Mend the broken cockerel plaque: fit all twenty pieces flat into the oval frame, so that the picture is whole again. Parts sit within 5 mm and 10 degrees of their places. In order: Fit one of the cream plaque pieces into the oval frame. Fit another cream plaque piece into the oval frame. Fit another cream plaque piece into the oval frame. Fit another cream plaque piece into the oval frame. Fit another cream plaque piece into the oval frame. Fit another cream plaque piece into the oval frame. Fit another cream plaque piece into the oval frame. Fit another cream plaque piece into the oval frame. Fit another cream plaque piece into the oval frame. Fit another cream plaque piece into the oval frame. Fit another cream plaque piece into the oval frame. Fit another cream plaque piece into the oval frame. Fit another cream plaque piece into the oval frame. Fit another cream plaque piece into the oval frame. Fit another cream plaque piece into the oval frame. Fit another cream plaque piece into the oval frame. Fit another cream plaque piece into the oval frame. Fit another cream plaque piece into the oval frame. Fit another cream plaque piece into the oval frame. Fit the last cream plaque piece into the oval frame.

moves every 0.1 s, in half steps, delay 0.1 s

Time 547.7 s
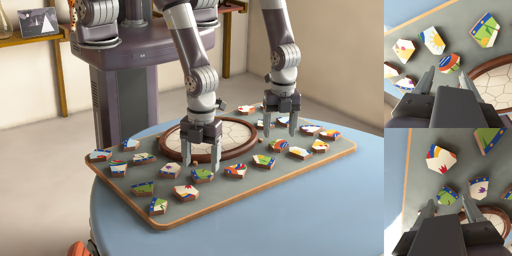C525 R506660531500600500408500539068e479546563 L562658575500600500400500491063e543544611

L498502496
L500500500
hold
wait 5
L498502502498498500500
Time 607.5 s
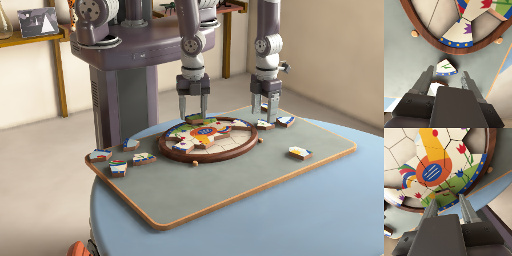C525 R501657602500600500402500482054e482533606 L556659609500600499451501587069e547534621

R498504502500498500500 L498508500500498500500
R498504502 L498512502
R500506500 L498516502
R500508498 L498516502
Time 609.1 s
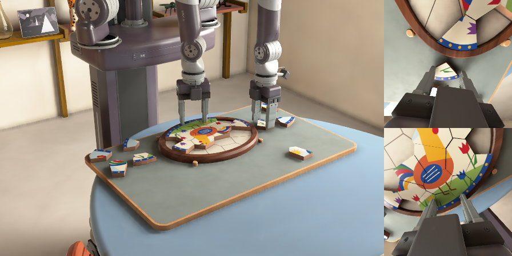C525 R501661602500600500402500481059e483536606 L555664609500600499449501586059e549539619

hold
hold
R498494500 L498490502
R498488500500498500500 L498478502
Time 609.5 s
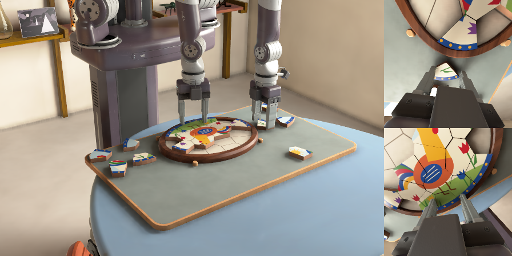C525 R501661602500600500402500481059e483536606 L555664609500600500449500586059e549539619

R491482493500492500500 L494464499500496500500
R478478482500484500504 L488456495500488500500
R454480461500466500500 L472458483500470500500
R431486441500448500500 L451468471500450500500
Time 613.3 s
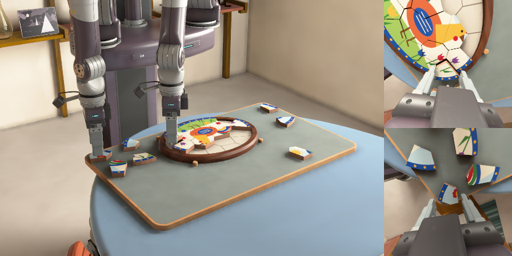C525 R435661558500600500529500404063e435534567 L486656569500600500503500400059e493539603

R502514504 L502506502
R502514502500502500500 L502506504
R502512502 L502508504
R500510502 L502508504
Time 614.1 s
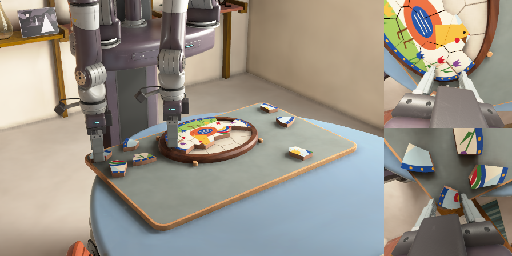C525 R436666558500600500528500404063e435538567 L487660569500600500504500400059e494542602

R500498502498500500481 L500498502498500500510
L500498502498500500505
L500498502500500500500
hold
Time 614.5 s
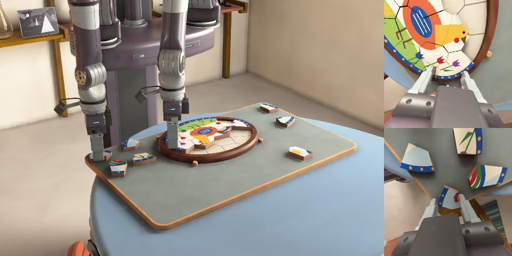C525 R436666558500600500528500404053e435539568 L487659569500600499504499400064e493542602

hold
hold
R502490502 L500494504
R502478502 L502488502500502500500
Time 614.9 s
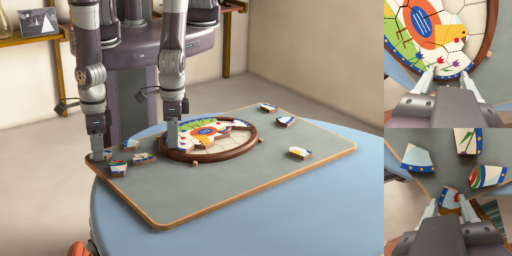C525 R436666558500600500528500404053e435539567 L487659569500600500504500400064e494542602

R506466503500504500500 L512482501500510500500
R514458503500512500500 L526478501500520500500
R540460506500534500500 L556480500500544500500
R567470509500556500500 L583484496500568500506
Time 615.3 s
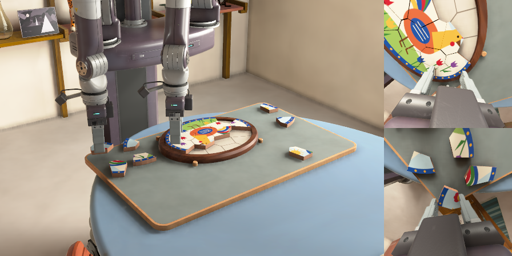C525 R438658558500600499521499402053e436532568 L490656569500600500493500400064e495539603

R594484509502576498500 L607490495500584500500
R607494511502592498500 L617494494500594500500
R615500511500600498500 L623498492500600500500
R615500511498600498500 L623498492500602500500
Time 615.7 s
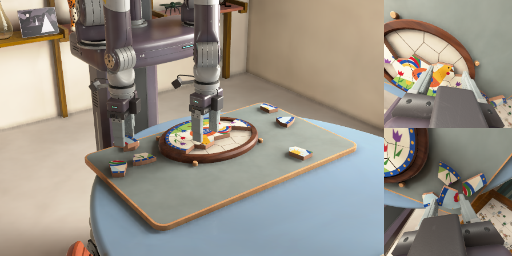C525 R457655559499600500464500407053e452528568 L513654567499600500436499424070e509538603

R615500513498602496500 L623498494498602498500
R615502515500602496500 L623498494498600498500
R617502514502600498500 L623500492500600498500
R620500510500600498500 L623500492500602498500
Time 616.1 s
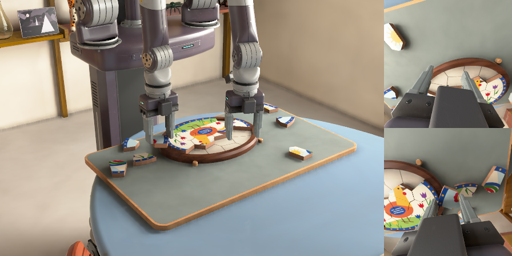C525 R481655561499600500411499455053e469529573 L539654565499600499401499487070e526540604

R618498510500600498500 L619504492498598498500
R614498509500598498500 L615508493498594498500
R604498508500590498500 L603512494498584498500
R588500507500578498500 L585516494500570498500
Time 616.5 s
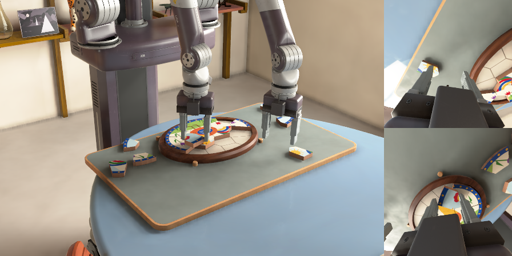C525 R505655562499600500403499524053e482533579 L564656563499600500416499554070e540548606

R566504507500560498500 L557516496500548496500
R546508505500542498500 L534512497498530498500
R524506500500522498500 L516506498498514498500
R508506501
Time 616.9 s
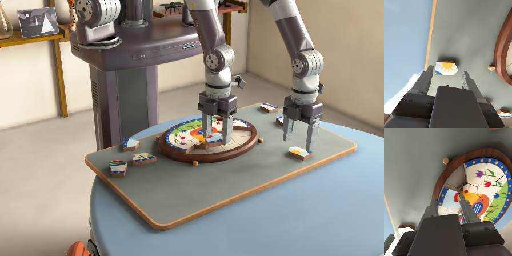C525 R518657563500600500419499559053e488538581 L575659562499600500437500577070e547556607

L498500500
hold
R498500500
hold
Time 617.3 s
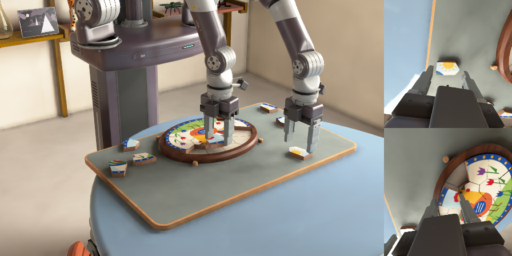C525 R519658563500600501420500560053e489539581 L575659562500600500437500578070e548557607

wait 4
R496498502 L496496500
hold
hold
hold
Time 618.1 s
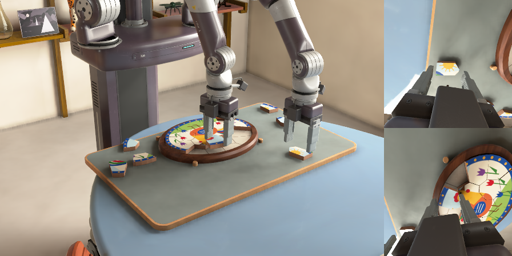C525 R518658563500600501420500560053e489539581 L575659562500600500437500578070e548556607

R500498502498502500500 L498502502
R500500502 L498504502500498500500
R500502502 L498508500
R498504502 L498512500500498500500
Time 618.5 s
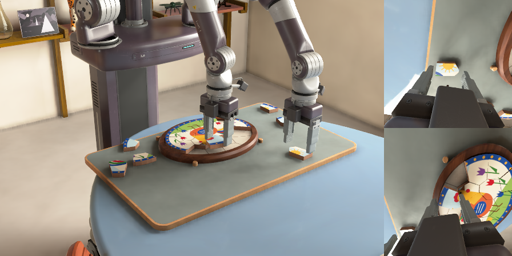C525 R518658563500600500421500561053e489539581 L575660562500600500436500577070e548557607

R498506502 L498516500500498500500
R498508502 L498514502
R498508502 L498510502
R498506502 L498506502
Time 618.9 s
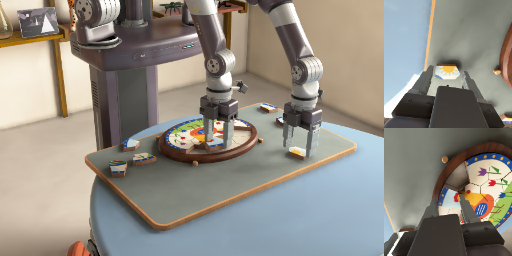C525 R518660563500600500421500561053e490540581 L575663562500600500436500577070e548560607

hold
R498500500 L498500502
R498500500500500500510 L498500502500500500481
R498500502500500500505
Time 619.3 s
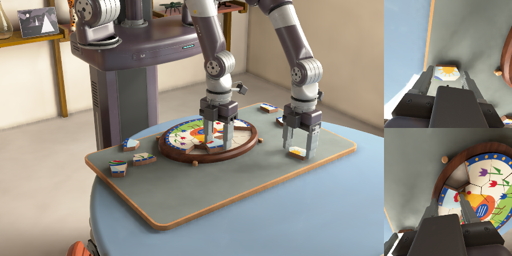C525 R518661563500600500421500561053e490541581 L574664562500600500436500577070e548561606

R498498502
hold
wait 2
R500494502 L500488500
R496488500500502500500 L498476502
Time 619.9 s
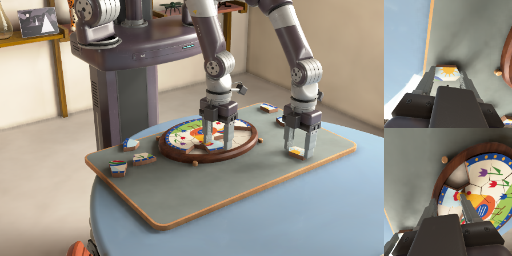C525 R518661563500600500421500561058e490541581 L574664562500600500436500577060e548561606

R484482496500508500500 L494464503500496500500
R467478491500516500517 L481456504500488500500
R436480478500532500500 L455458512500472500500
R407484467500550500500 L428468521500454500500
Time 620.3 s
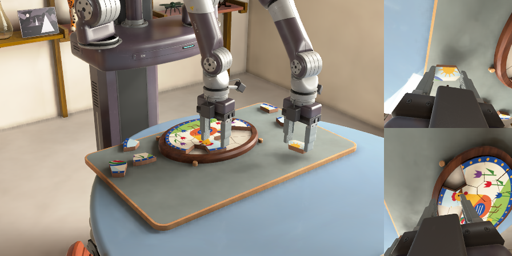C525 R515658562500600500424500565068e488538580 L573658562500600499433500574060e547555607

R384490458500562500500 L399480526500436500500
R372496455500568500500 L382490531502424500500
R366500453500570502500 L374496534502418502500
R368502453500570502500 L376498534500418502500
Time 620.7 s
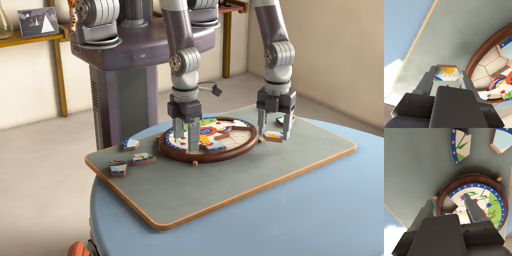C525 R493656554501600500458500591075e475533572 L554654567501600499408501539060e536542607

R370504455500570502500 L386500533500424502500
R376508458500568502500 L401502528500434502500
R391514461500560502500 L426504521500450502500
R409516469498548502500 L448506515500466502500
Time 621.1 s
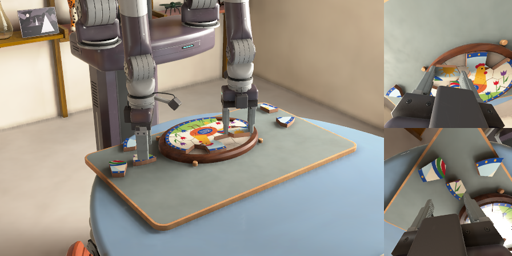C525 R466657544501600501506499600075e458532562 L530654573501600499401501485060e523536607

R436514478498534504500 L473506509500482502500
R461512486500520502500 L489506505
R480508494500510502500 L500504502
L500502502500500500500
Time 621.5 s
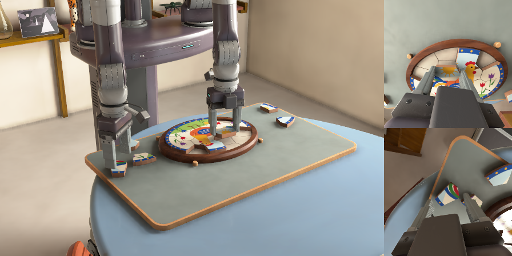C525 R452660539501600501533499595075e448535556 L523656575500600499405500469060e519536606

R500500502
L500498502
hold
hold
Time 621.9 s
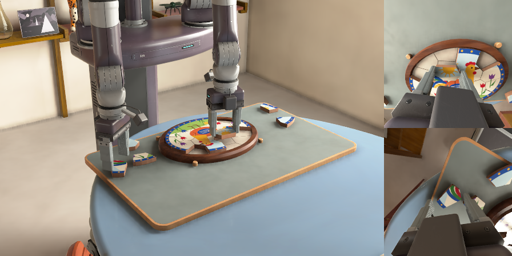C525 R451661539500600501534499594075e447535556 L523656575500600499405500469060e518537606

R500498502
hold
L502498504
hold
R502498502
L502498502
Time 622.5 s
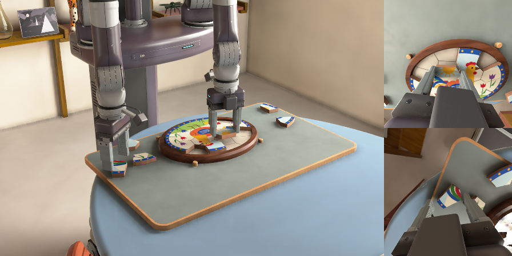C525 R451661539500600500534500594075e447535555 L523656575500600499405500469060e519537606

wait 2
R500500504 L500500500
R502504504
R502508502 L500502500
R502512502498498500500 L500506502
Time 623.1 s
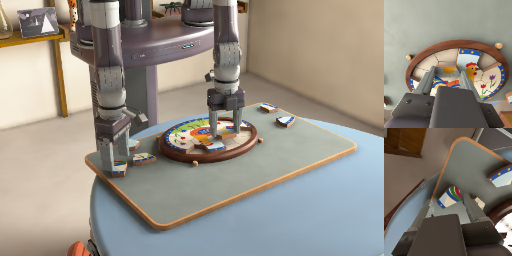C525 R451661539500600500534500594075e448536555 L524656575500600499405500469060e519537606

R502514502 L500508502
R500514502 L498508502
R500510502500500500500 L498506502
R500506502 L498506502
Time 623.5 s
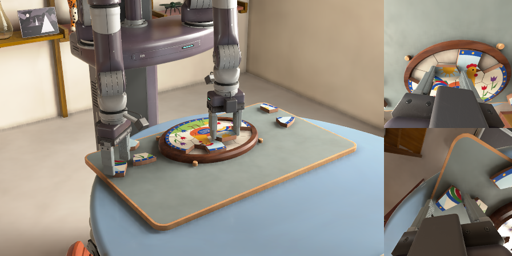C525 R452665539500600500533500594075e448538554 L523658575500600499405500469060e519538605

L500504502
hold
hold
R500498504500500500481 L500500502500500500510
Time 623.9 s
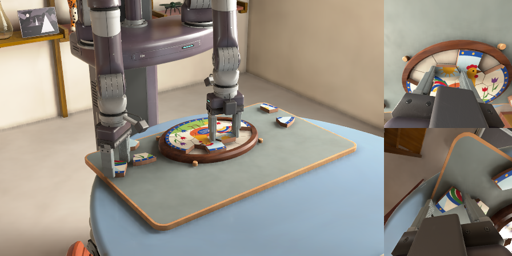C525 R451666539500600500533500594075e448539553 L523660575500600499405500469060e519539604

L500500502500500500505
hold
hold
hold
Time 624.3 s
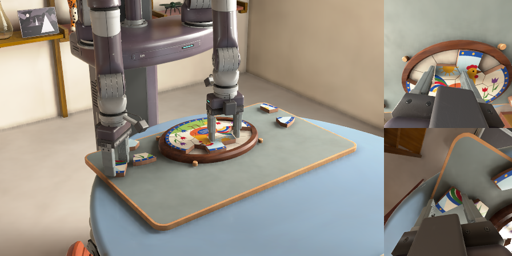C525 R451666539500600500533500594065e448539554 L523660575500600500405500469065e519540604

hold
R502490502 L502492504
R502478502 L502488504
R506464505500498500500 L505480511500502500500
R515456512500492500500 L514476523500508500500
R540460526500480500500 L529478549500516500500
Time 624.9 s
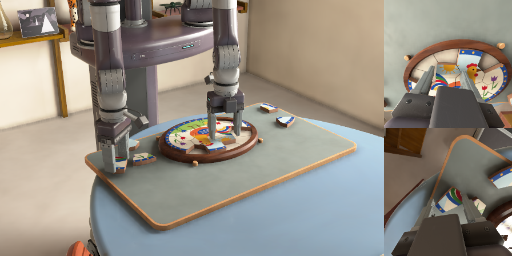C525 R452662539500600500533500595065e448536555 L524658576500600500405500470065e519538605

R566468541500468500500 L545484575500524500505
R593482555500456500500 L559492594500530500500
R610492565500448500500 L564496605500534500500
R618498570500444498500 L566498609500536500500
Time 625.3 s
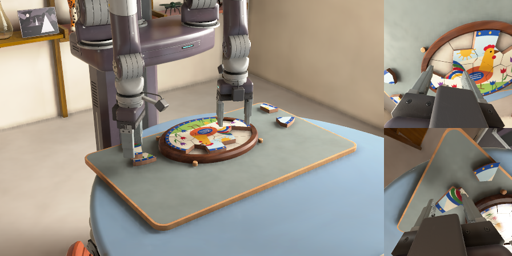C525 R465655547499600500511500599065e458530563 L532654589500600499401500486070e526532612

R619498572502442498500 L567498611500536500500
R619498574502442498500 L567500613502536498500
R619498574502442498500 L567502611500536498500
R621498572502440498500 L563506611500536500500
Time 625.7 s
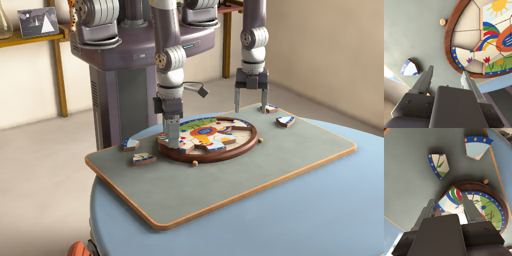C525 R489655561499600500471500596065e475531575 L547654612500600499401500512070e540529623

R621498572502442498500 L562508603502534500500e573508574
R619498572502442498500 L558510588502530498500e559512570
R614498570502444496500e533514533 L549512571500526498500e544514563
R604500565502448496500e549526549 L531514551500518498500
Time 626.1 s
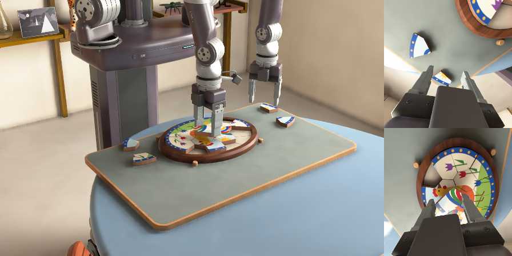C525 R514655575498600500434499575065e488534589 L560656633500600499406500535070e556530637

R591502555500456498500e544528541 L517512532502512498500
R568504541500466498500e535526532 L509506515
R545508529500476498500e522524518 L502504504
R525508515500486498500e513516509 L498500500500500500500
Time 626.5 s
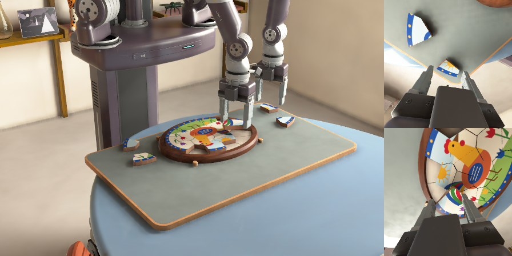C525 R533656587499600500414499551065e497539598 L565659641500600500410500544070e561533644

R510506505e506512503
Re502506498
R498500500
hold
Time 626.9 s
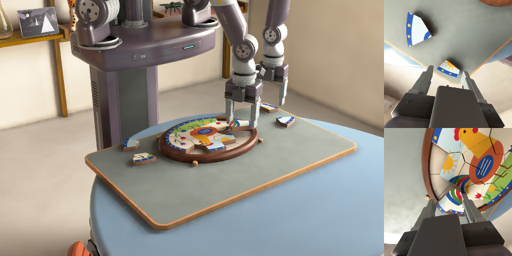C525 R537657589500600500411500545065e499542599 L565660641500600500410500544070e561533644

hold
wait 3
R496498500 L496498500
L494498497
R496498500
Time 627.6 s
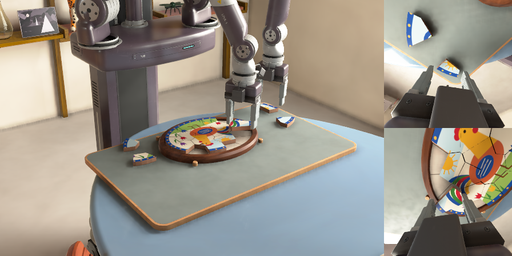C525 R537658588500600500411500545065e499542599 L565660641500600500410500544070e561533644

hold
hold
R498500500 L498500502
L498504502500502500500
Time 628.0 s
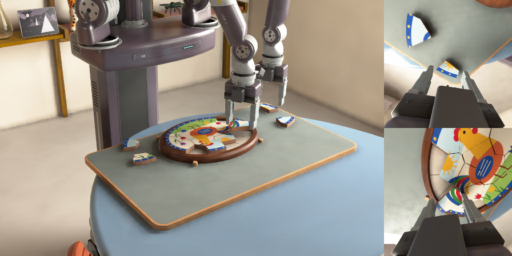C525 R536658588500600500411500545065e499542599 L564660641500600500410500544070e561533643

R498502500 L498510502
R498504502 L498512500500502500500
R498508502 L498514500
R496508502 L498514500
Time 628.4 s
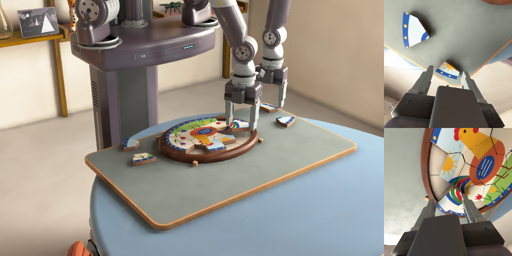C525 R536659588500600500411500545065e499542599 L564662641500600500411500546070e562535643

R494508501 L498510500
R496508502 L498506500
hold
R498500500
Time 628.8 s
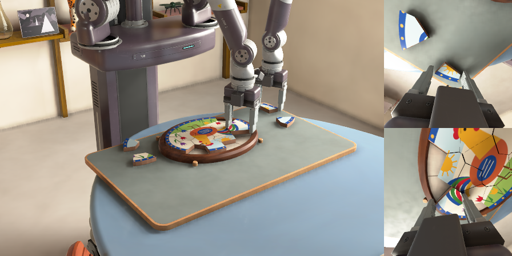C525 R536661589500600500411500545065e500544599 L564664641500600500411500546070e563538642

hold
R498498500500500500510 L498498502500500498482
R498498500500500500505
L496498500
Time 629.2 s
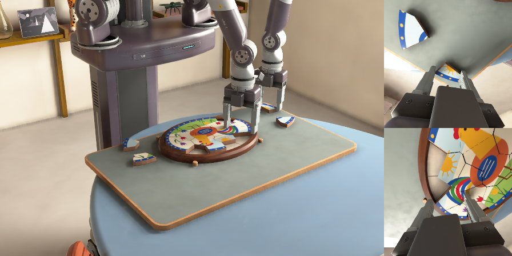C525 R536661589500600500411500545072e500544599 L564664641501600500411501546060e563538642

hold
hold
hold
R498494500 L498488500
R496488500500502500500 L498478500500502500500
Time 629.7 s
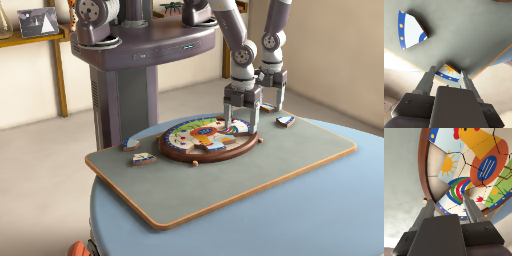C525 R536661589500600500411500545070e500544599 L564664641501600500411501546060e563538642

R486480499500508500500 L496464496500504500500
R470478495500514500500 L491456487500510500500
R439480488500532500500 L480458460500526500500
R407484483500550500495 L465468432500544500500
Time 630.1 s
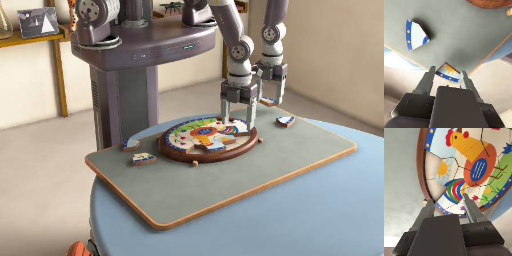C525 R532657588500600500415500552070e498541598 L563657639501600500414501551060e560532642

R386490477500564500500 L453480405500562500500
R372496473500570500500 L447490388500574500500
R366500473500574500500 L441498382500580500500
R362500472500576502500 L438500379498582500500
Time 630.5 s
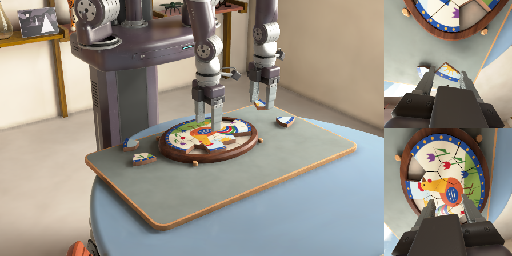C525 R508656583501600500448500585065e489532593 L554653618500600500446500584060e547528630

R364500472500576502500 L438500377498582500500
R366500475500574502500 L438498377498580502500
R368504475500572500500 L440498377498580502500
R372510475500570500500 L441500382498578502500
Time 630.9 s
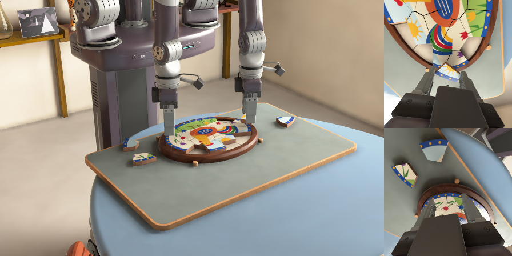C525 R480656577500600500499500600065e477528583 L541654593500600500501500600060e533531616

R387516481502562502500 L447502390498572500500
R409516483500552502500 L453502405498562502500
R435514490498536502500 L465504430498548502500
R459512492498522502500 L476506453498534502500
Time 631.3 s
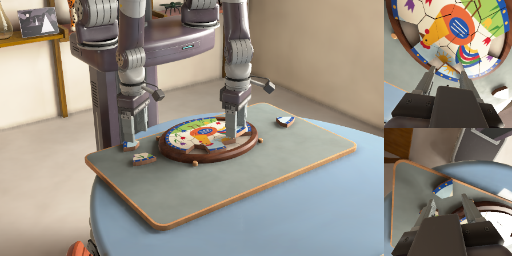C525 R459659573502600501540499591065e462531570 L530654572500600500548500588060e523537607

R480508496500510502500 L490508477498518500500
R496504500500504502500 L497508492
Re457502592 L500504498
Re457500592
